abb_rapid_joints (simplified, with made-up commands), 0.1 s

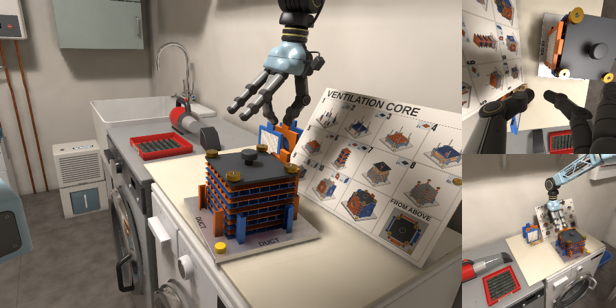R joints 27 34 21 91 -11 62 -159, 736 -137 222, -8 4 -100, -91 41 9, 17, tips 0 -21 176, 30 121 160, 0 19 178, -30 123 158. Torso joints 530. Base. Camera 91 -519 402, 71 60 -36, 65 -76 3
MoveAbsJ [26.5,34.0,20.8,91.1,-11.3,62.0,-158.6], v10, fine, tool0;
g_MoveTo 16.8;
Set_thumb [0.0,-21.0,175.8];
Set_index [30.3,121.1,160.2];
Set_middle [0.0,19.0,178.0];
Set_ring [-30.3,123.4,158.2];
Set_torso [529.6];
Set_base [0.0,0.0,0.0];

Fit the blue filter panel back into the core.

MoveAbsJ [22.9,37.3,21.2,85.6,-12.5,63.9,-156.5], v300, fine, tool0;
g_MoveTo 17.0;
Set_thumb [0.0,-21.4,175.9];
Set_index [30.3,124.1,157.2];
Set_middle [0.0,18.9,178.0];
Set_ring [-30.3,124.7,157.5];
